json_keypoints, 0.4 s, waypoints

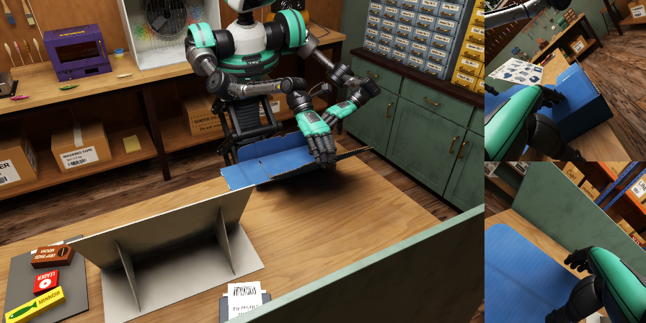R 772 -51 1003, 21 0 -98, 98 5 21, 88, tips 15 -5 125, 21 98 126, 4 98 125, -13 99 122, -28 99 105. L 503 148 889, 1 -30 -96, -1 96 -30, 96, tips 15 12 123, 21 -105 124, 4 -106 125, -12 -106 121, -28 -104 102. Base. Camera 1472 -518 1584, -77 25 -58, 35 94 -6
{"right": {"points": [746.1, -51.5, 1120.3, 719.0, -53.9, 991.5, 824.7, -48.6, 1014.8], "thumb": [14.9, -4.9, 124.5], "index": [21.2, 98.5, 125.5], "middle": [3.9, 98.3, 125.5], "ring": [-12.7, 99.3, 121.9], "little": [-27.7, 99.0, 105.0]}, "left": {"points": [501.3, 183.1, 1003.5, 502.3, 202.9, 871.7, 503.6, 92.1, 906.0], "thumb": [15.3, 12.3, 123.0], "index": [21.3, -105.5, 124.3], "middle": [4.2, -106.2, 124.6], "ring": [-12.4, -106.3, 121.2], "little": [-28.1, -104.2, 102.3]}, "base": [0.0, 0.0, 0.000]}

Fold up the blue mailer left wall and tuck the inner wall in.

{"right": {"points": [746.4, -52.0, 1095.2, 717.6, -53.9, 966.8, 823.7, -48.7, 988.7], "thumb": [15.0, -4.7, 124.5], "index": [21.1, 98.7, 125.6], "ring": [-12.6, 99.4, 121.9], "little": [-27.6, 99.0, 105.0]}, "left": {"points": [501.1, 182.3, 1003.1, 502.1, 202.7, 871.4, 503.3, 91.8, 905.3], "thumb": [15.2, 12.2, 123.9], "index": [21.3, -105.5, 124.5], "middle": [4.3, -106.3, 124.7], "ring": [-12.6, -106.4, 120.5], "little": [-28.1, -103.8, 102.0]}, "base": [0.1, 0.0, 0.000]}
